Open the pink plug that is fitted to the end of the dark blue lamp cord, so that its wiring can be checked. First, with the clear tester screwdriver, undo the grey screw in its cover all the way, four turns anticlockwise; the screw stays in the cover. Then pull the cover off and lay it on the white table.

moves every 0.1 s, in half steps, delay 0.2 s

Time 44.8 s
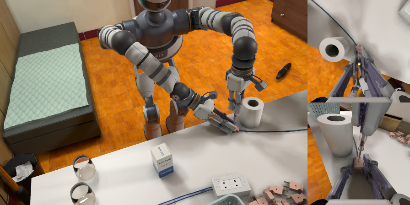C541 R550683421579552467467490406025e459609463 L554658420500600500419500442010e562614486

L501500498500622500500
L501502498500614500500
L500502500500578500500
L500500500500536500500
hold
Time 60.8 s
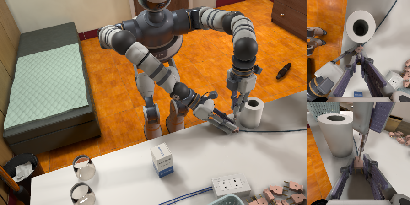C541 R550683421579552467467489406025e459609463 L554659420499600500560500420010e562613486

L500494500501468498500
L500492500501534498500
L502492501500584500500
L499498502500614500500
L500500500500620500500
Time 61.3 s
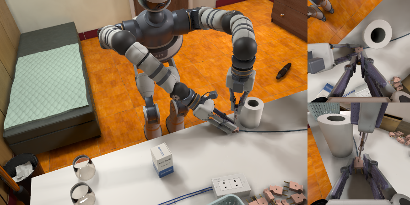C541 R550683421579552467467489406025e459609463 L554658420500600500590500456010e561612486

L500500500500622500500
L501500498500620500500
L502502499500620500500
L502502499500620500500
L502502499500622500500
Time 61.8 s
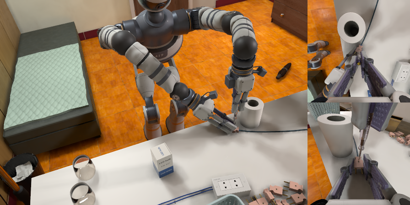C541 R550683421579552467467490406025e459609463 L554658420500600500514500401010e562613486

L502500499500620500500
L501500498500622500500
L499500498500622500500
L500500500498620499500
L500500500498620499500
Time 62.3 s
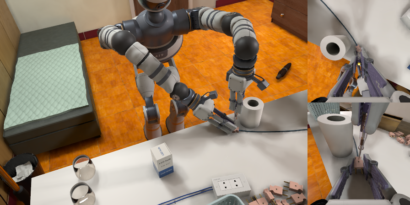C541 R550683421579552467467489406025e459609463 L554658420500600500425500434010e561614486

L501500498500622500500
L499500498500614500500
L500502500500578500500
hold
L500500500500508500500
